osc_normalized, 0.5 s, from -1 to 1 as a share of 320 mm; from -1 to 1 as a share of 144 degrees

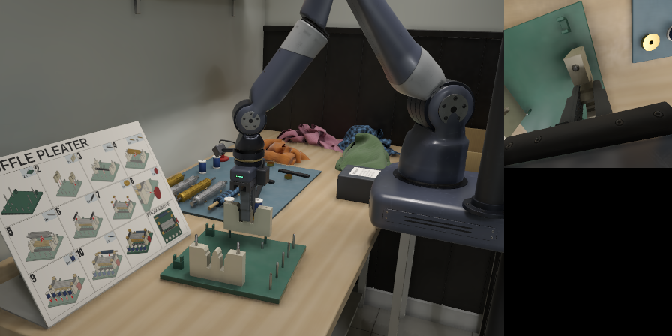R 423 221 81, -1 0 -100, 11 -99 0, 18. Base. Camera 5 1119 510, 40 -87 -31, -91 -42 2

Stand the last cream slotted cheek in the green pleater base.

[0.002, 0.000, -0.063, 0.000, 0.000, 0.000, 0.82, 0.000, 0.000, 0.000]
